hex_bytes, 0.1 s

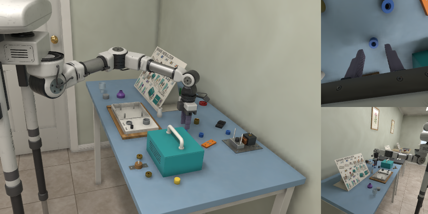R 157 599 1162, 0 100 1, 29 1 -96, 42. Base. Camera 1490, 3 41 91, 100 -7 0

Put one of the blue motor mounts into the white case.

8008008008008008009D3800800800
